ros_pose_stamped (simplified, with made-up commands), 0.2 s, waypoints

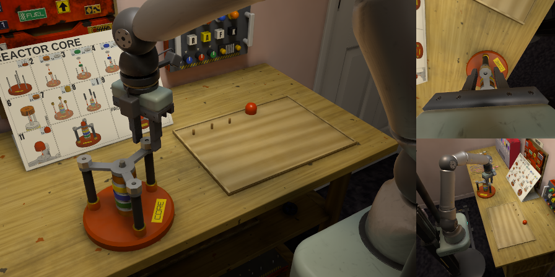R 409 355 1014, 0 0 -100, -90 -44 0, 37. Base. Camera -211 582 1479, 70 -42 -58, -51 -86 1
pose: {position: {x: 0.4090, y: 0.3555, z: 1.0142}, orientation: {x: 0.847, y: -0.531, z: 0.000, w: 0.001}}
gripper: {position: 0.0374}
base: {forward: 0.0000, left: 0.0000, turn_left: 0.000}

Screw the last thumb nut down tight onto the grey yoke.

pose: {position: {x: 0.4093, y: 0.3553, z: 1.0143}, orientation: {x: 0.943, y: -0.331, z: 0.001, w: 0.001}}
base: {forward: 0.0000, left: -0.0002, turn_left: 0.000}
